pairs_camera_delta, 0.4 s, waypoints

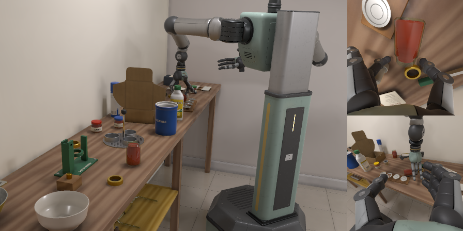R 302 -303 2266, -97 20 -11, -16 -30 94, 79, tips 0 -49 145, 23 47 147, 0 47 147, -23 47 147. L 37 -141 2334, -4 96 29, -96 4 -28, 65, tips 0 42 145, 23 -99 133, 0 -40 147, -23 -96 134. Base. Camera 590, 4 -95 -29

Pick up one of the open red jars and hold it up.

R: position x=+0 y=+0 z=+0 rotation rx=+0.1 ry=-0.3 rz=-0.1 grip=+1 thumb thumb_x=+0 thumb_y=+0 thumb_z=+0 index index_x=+0 index_y=+0 index_z=+0 middle middle_x=+0 middle_y=+0 middle_z=+0 ring ring_x=+0 ring_y=+0 ring_z=+0 | L: position x=+0 y=+8 z=+2 rotation rx=+0.4 ry=+0.7 rz=+0.4 grip=-23 thumb thumb_x=+0 thumb_y=-13 thumb_z=+0 index index_x=+0 index_y=-4 index_z=-3 middle middle_x=+0 middle_y=+13 middle_z=+0 ring ring_x=+0 ring_y=-6 ring_z=-5 | base forward=+0 left=+0 turn_left=+0.0
